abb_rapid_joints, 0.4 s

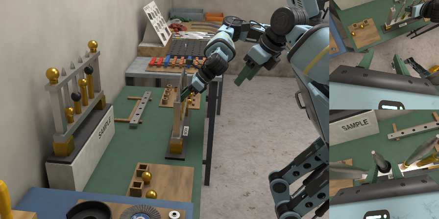R joints 127 6 -107 93 55 -74 97, 597 31 186, 68 -1 -73, 0 -100 1, 34. L joints 154 85 -86 127 -67 90 -167, 381 339 395, 41 -29 -86, -57 -82 1, 56. Torso joints 408. Base. Camera 495 1244 718, 12 -89 -44, -99 -14 0
T_ROB_R: MoveAbsJ [126.5,6.0,-107.4,92.7,54.6,-74.4,96.9], vmax, fine, tool0;
T_ROB_R: g_MoveTo 34.4;
T_ROB_L: MoveAbsJ [154.0,84.9,-86.1,126.6,-67.2,90.5,-166.6], vmax, fine, tool0;
T_ROB_L: g_MoveTo 56.0;
Set_torso [408.1];
Set_base [0.0,0.0,0.0];

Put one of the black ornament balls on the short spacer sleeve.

T_ROB_R: MoveAbsJ [124.0,5.1,-110.6,92.0,51.3,-72.3,99.9], vmax, fine, tool0;
T_ROB_R: g_MoveTo 0.1;
T_ROB_L: MoveAbsJ [154.2,84.8,-85.9,126.5,-67.1,90.7,-166.5], vmax, fine, tool0;
Set_torso [406.8];
Set_base [0.2,0.0,0.0];
